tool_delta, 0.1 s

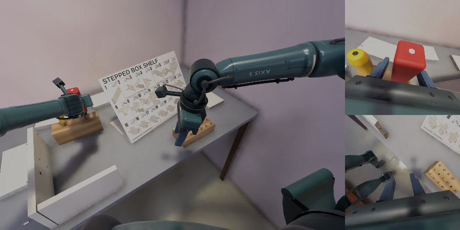R 18 379 324, -25 97 -2, -2 1 100, 40. L -401 422 547, -41 53 74, 87 0 48, 70. Base. Head -22 42. Camera 577, 0 67 74, 100 0 0

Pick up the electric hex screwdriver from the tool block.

R500500500 L500500499500500500500 B500500500
